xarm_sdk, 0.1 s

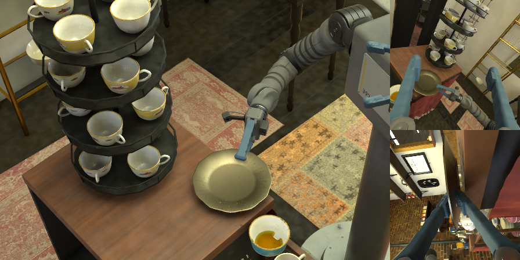R 507 -74 21, 70 72 1, 4 -2 -100, 2. L 310 170 463, 75 -63 -19, -55 -77 32, 124. Camera 1054 970 1480, -24 -62 -75, -90 43 -6
right.set_servo_cartesian([507.4, -73.6, 20.9, -89.3, -2.3, -44.3])
right.set_gripper_position(16)
left.set_servo_cartesian([309.9, 170.3, 463.4, 121.0, -67.9, 21.2])
left.set_gripper_position(850)

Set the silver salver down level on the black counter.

right.set_servo_cartesian([505.9, -77.5, 13.4, -88.2, -1.8, -45.2])
right.set_gripper_position(0)
left.set_servo_cartesian([309.8, 170.4, 463.4, 121.0, -67.9, 21.2])
